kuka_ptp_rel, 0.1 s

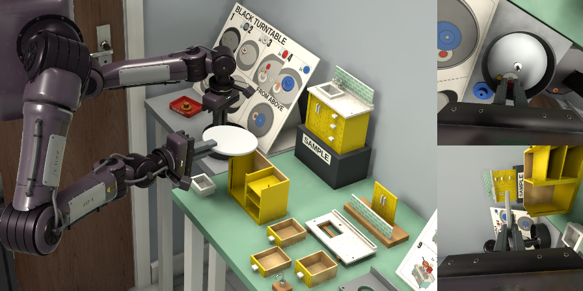R joints -26 36 -37 121 28 1 103, 428 -96 175, 93 34 -11, -10 -4 -99, 7. L joints 20 -3 -6 76 -7 -96 -44, 549 154 50, 0 -1 -100, -84 -54 1, 11. Torso joints 837. Base. Camera -81 -1435 1154, 30 77 -56, 94 -35 3

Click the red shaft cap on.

R: GRIP(0.1)
L: GRIP(0.3)
